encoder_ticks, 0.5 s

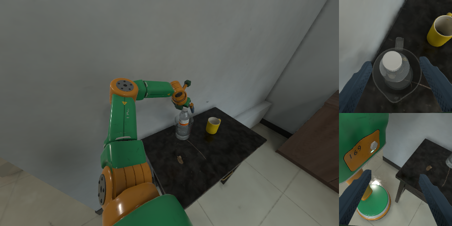R joints 121 43 -92 81 -18 97 -67, 279 -59 1192, -42 66 -62, 85 53 -1, 80. L joints -30 111 13 85 -94 45 43, 445 475 989, 51 29 -81, 50 -87 0, 80. Torso joints 802. Camera 98 75 1383, 40 66 -63, 86 -52 0
3424,2541,1002,2965,1839,3155,1287,80,1709,3308,2199,3011,978,2555,2534,80,802

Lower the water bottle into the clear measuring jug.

3425,2542,1002,2965,1839,3155,1287,80,1952,3275,2138,3102,973,2735,2524,80,802
